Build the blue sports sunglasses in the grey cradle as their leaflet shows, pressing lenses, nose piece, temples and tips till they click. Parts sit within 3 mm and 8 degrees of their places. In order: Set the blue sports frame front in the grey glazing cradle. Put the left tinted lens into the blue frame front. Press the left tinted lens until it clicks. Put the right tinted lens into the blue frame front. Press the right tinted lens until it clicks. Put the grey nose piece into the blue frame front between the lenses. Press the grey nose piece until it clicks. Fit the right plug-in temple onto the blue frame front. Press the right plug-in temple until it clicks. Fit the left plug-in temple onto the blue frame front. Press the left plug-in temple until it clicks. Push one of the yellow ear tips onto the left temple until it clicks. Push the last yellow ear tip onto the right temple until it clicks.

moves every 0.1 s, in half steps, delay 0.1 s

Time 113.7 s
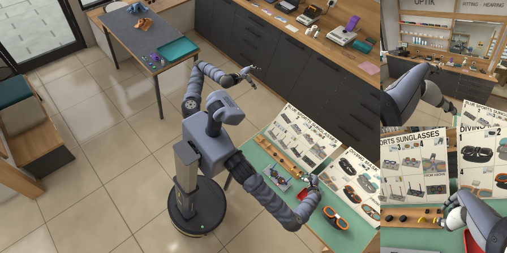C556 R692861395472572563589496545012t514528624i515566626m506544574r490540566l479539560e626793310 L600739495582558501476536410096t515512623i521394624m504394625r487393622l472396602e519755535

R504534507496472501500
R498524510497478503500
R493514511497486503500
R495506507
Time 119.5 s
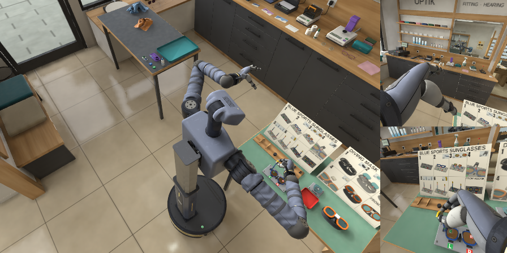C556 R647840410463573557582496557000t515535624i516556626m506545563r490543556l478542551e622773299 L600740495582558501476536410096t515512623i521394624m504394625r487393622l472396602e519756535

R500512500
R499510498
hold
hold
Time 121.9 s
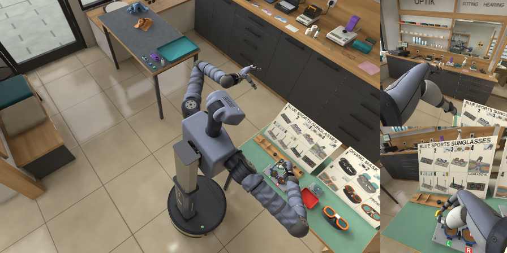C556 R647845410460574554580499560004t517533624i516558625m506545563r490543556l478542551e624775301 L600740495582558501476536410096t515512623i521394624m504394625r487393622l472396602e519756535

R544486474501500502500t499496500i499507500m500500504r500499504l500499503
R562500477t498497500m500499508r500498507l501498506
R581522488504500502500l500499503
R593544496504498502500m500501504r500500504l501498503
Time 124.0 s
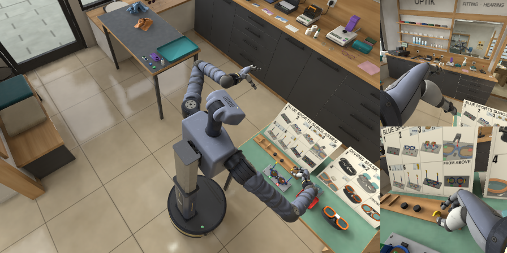C556 R682870408456570557579499562012t515528624i515566626m507544574r490540566l479539559e630802322 L600740495582558501476536410096t515512623i521394624m504394625r487393622l472396602e519755535

R495506507
R497502503
hold
hold
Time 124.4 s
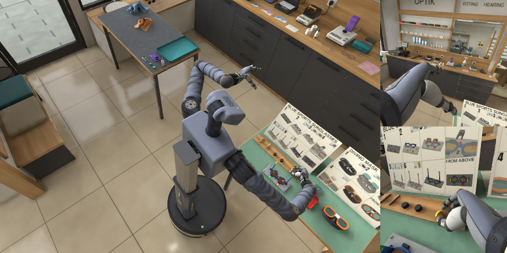C556 R681871410456570557579500562012t515528624i515566626m507544574r490540566l479539559e629803323 L600740495582558501476536410096t515512623i521394624m504394625r487393622l472396602e519755535

R500500500t500503500i500495500
Rt499504500
Rt500504500i501494500
Rt500503500i501494500
Rt500503500i501494500
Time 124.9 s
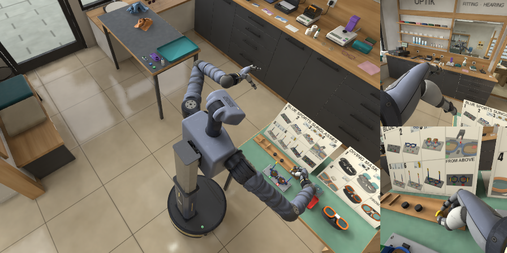C556 R681871410456570557579500562006t515531624i515561626m507544574r490540566l479539559e629803323 L600740495582558501476536410096t515512623i521394624m504394625r487393622l472396602e519755535

Rt500503500i500494500
Rt500503500i500499499
Rt500504500i500500499
Rt500501500i501494499
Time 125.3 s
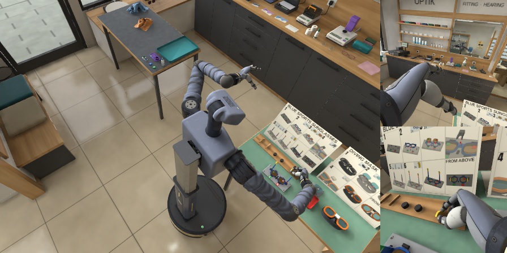C556 R682871410456570557579499562002t515534624i516557626m507544574r490540566l479539559e629803323 L600740495582558501476536410096t515512623i521394624m504394625r487393622l472396602e519755535

Rt501505498i502489497m500500498r500500499l500500499
Rt501508497i503484495m500500497r500500497l501500497
Rt501510497m500500497
Rt501510497m500500497r500500497
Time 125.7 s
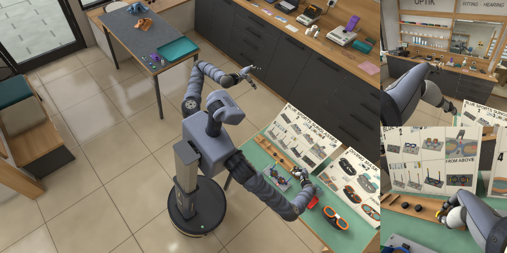C556 R682871410456570557579499562000t515535624i517556626m507544573r490540565l479539558e630803323 L600740495582558501476536410096t515512623i521394624m504394625r487393622l472396602e519755535

Rm500500497r500500497l501500497
Ri501487495m500500497
Rm500500497r500500497
Rm500500497r500500497l500500498
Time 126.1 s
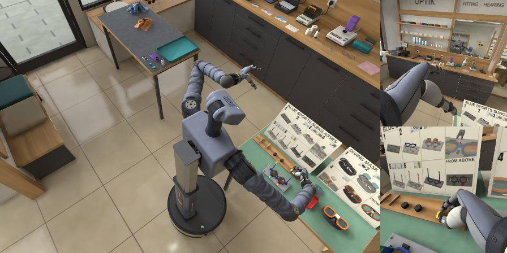C556 R682871410456570557579499562000t515535624i517555626m507544569r490540561l480539555e630803323 L600740495582558501476536410096t515512623i521394624m504394625r487393622l472396602e519755535

R499498498
R499486498t502510497m500500497r500501498l500501498
R497470497
R491454492
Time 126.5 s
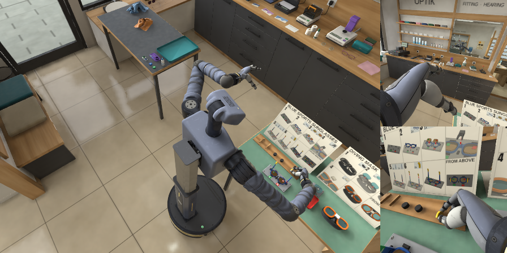C556 R682870410456570557579499562000t515535624i516555626m507544566r491540558l479539553e630802323 L600740495582558501476536410096t515512623i521394624m504394625r487393622l472396602e519755535

R483440483502500499500m500501498r499501499l500501499
R473428470
R466420458502502499500
R461420447502502499500t502510497i502488496r500501499l500501499
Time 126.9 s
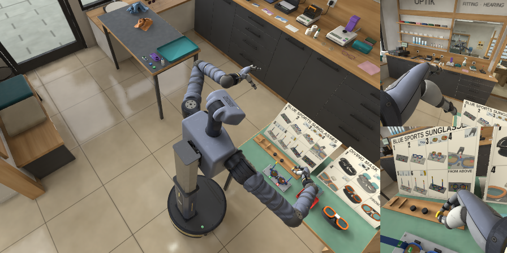C556 R678858406456570557579499562000t515535624i516555626m507545563r490541557l479541551e628793313 L600740495582558501476536410096t515512623i521394624m504394625r487393622l472396602e519755535

R460428439502500499500
R465440438504500499500
R470452442r500502499
R479470453502500499500
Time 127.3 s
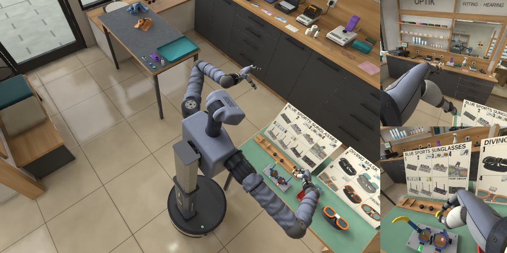C556 R669842394459570559580496561000t515535624i517555626m507545563r490542556l478542551e621776299 L600740495582558501476536410096t515512623i521394624m504394625r487393622l472396602e519755535

R488486466502500499500
R494500484
R499506496
hold
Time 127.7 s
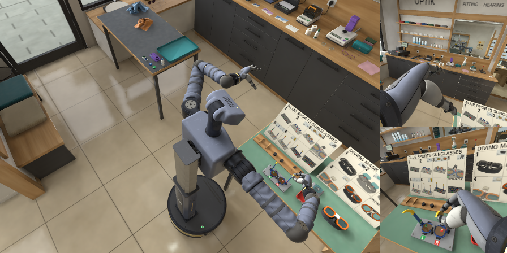C556 R666838386459569559580495560000t515535624i517555626m507545563r490543556l478542550e618767295 L600740495582558501476536410096t515512623i521394624m504394625r487393622l472396602e519755535

hold
R499502498
hold
hold
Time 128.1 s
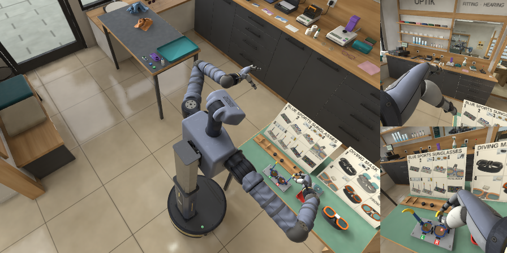C556 R666838386459569559580495560000t515535624i517555626m507545563r490543556l478542550e618767295 L600740495582558501476536410096t515512623i521394624m504394625r487393622l472396602e519755535

R501502502500504503500
R501506502500508503500
R498508501500508503500
R499506498500506503500
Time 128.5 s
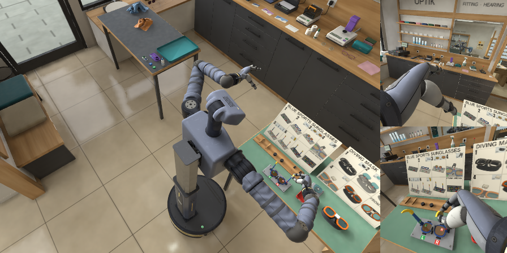C556 R666839386460569561581496558000t515535624i517555626m507545563r490543556l478542550e618767295 L600740495582558501476536410096t515512623i521394624m504394625r487393622l472396602e519755535

R500508500498504501500
R500512500
R500512500500502500500
R500510500
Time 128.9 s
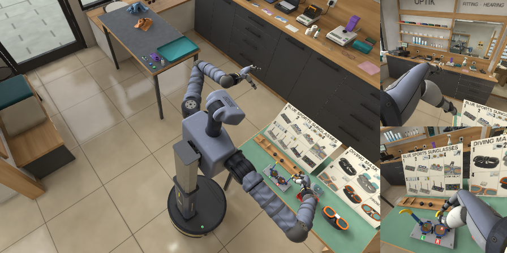C556 R666841386461569561583498555000t515535624i517555626m507545563r490543556l478542550e618768295 L600740495582558501476536410096t515512623i521394624m504394625r487393622l472396602e519755535

hold
hold
hold
R502506499503494500500t503517494i503482493r500500501l500500501
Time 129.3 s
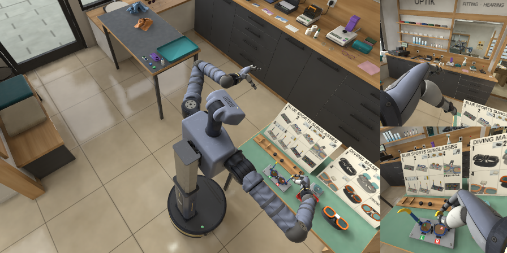C556 R666842386461569562584498555000t516535624i517555626m507545563r490543556l478542550e618769295 L600740495582558501476536410096t515512623i521394624m504394625r487393622l472396602e519755535

R502512499506490501500t503523491i504476489
R502514499504492502500t503523490i503475488e496532501
R499514498501496502500t502524490i502475488r499500499
R497518497498496501500
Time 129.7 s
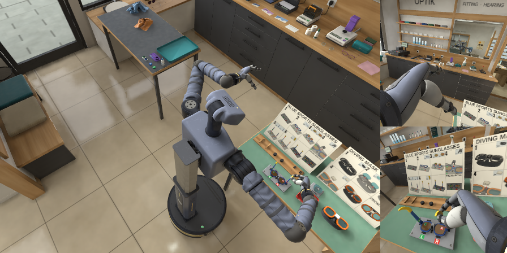C556 R666844386458567561581497559000t517536624i518555626m507545563r490543557l478542551e618773296 L600740495582558501476536410096t515512623i521394624m504394625r487393622l472396602e519756535

R500514500500496500500
R499514498
hold
hold
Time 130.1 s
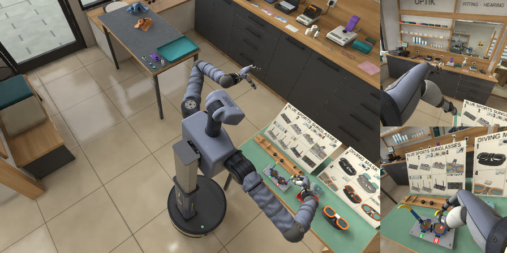C556 R666845386457566561580496561000t517536624i517555626m507545563r489543556l478542551e618775296 L600739495582557501476536410096t515512623i521394624m504394625r487393622l472396602e519756535

hold
R497508500t501512496i502487495
R497504500t499500500i500499500
R498502501500500500500t500499500i500501500e496506498
R502500499t500497500i499502500e496506498
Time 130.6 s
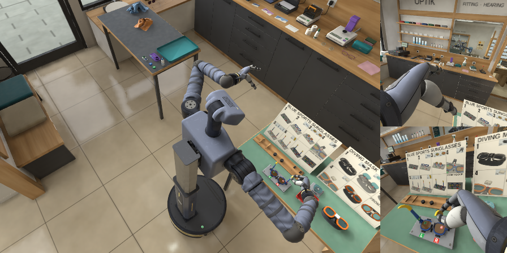C556 R666845386457566561579497561000t517535624i518555626m507545563r489543556l478542551e618775296 L600740495582558501476536410096t515512623i521394624m504394625r487393622l472396602e519756535

R507492489t500497499i499503499e493500495
R512484480t500501500i500499500
R506482482t499493500i499510499m500500502r500499502l500499501
R500482487t499489501i499514500m500501504r500500504l500500503
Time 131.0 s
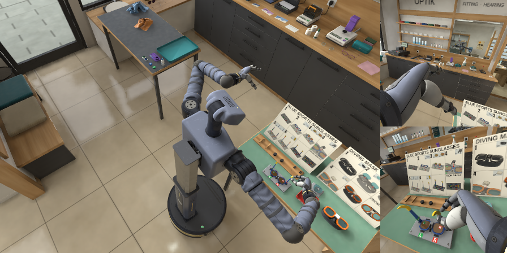C556 R668843383457566561580496560005t517532623i517558626m507545563r489543556l478542551e617775295 L600740495582558501476536410096t515512623i521394624m504394625r487393622l472396602e519756535

R495486488t499490500i499513499m500499504r500499505l500499504
R494486489t499495501m500498507r501497505
R492486491t499499500i499502500m500498507r501497504l501498504e488496489
R493488488r500499504e483502486
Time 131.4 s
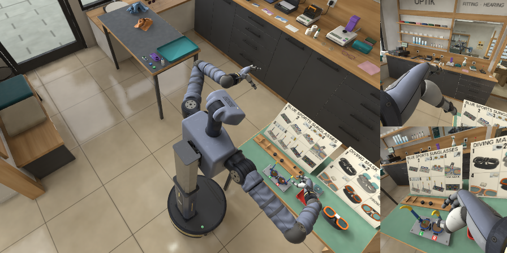C556 R667840381457566561580496561020t516523624i516571625m507544568r490541561l478541555e617769294 L600740495582558501476536410096t515512623i521394624m504394625r487393622l472396602e519756535

R484480487501500502500m499500503r500501503l501499503
R470470489r500500502
R460464486r500500502l500500502
R456460487r500500501e432536471
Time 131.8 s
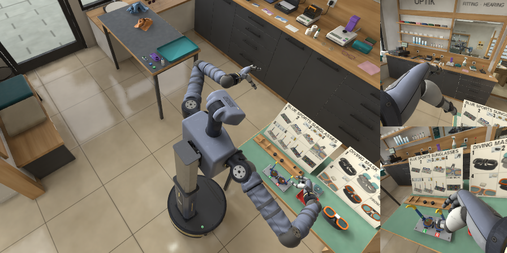C556 R663835379456566561579497561020t515523624i515572626m506543573r490540565l479539558e609773290 L600740495582558501476536410096t515512623i521394624m504394625r487393622l472396602e519756535

R446460498e427542475
R439460511e431544482
R450472518500500500500e447538489
R466484518e472526497
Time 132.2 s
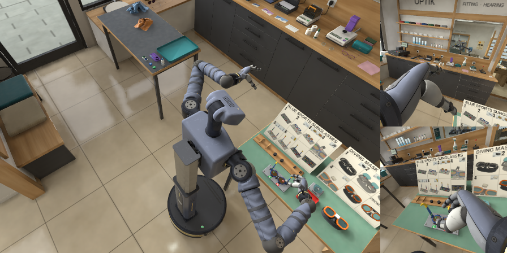C556 R651827378457566561580496560020t515523624i515572626m506543573r490540566l478539560e593781284 L600739495582558501476536410096t515512623i521394624m504394625r487393622l472396602e519755535

R482494512e490512500
Re497504500
hold
hold
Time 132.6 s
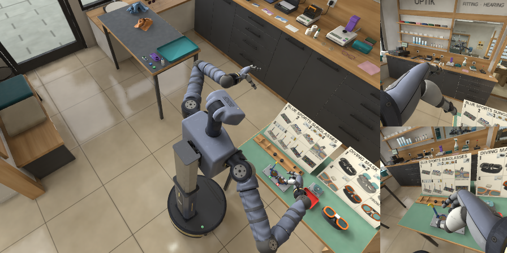C556 R647825381457566561580496560020t515523624i515572626m506543574r490540566l478539560e589785284 L600740495582558501476536410096t515512623i521394624m504394625r487393622l472396602e519756535

hold
hold
hold
hold
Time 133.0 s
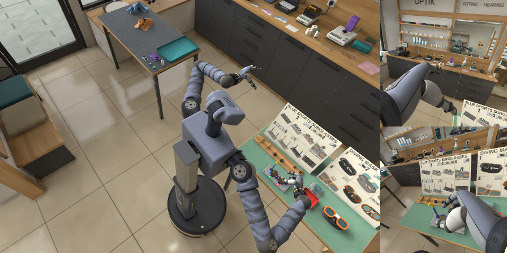C556 R647825381457566561580496560020t515523624i515572626m506543573r490540566l478539560e589785284 L600740495582558501476536410096t515512623i521394624m504394625r487393622l472396602e519756535

hold
hold
hold
hold
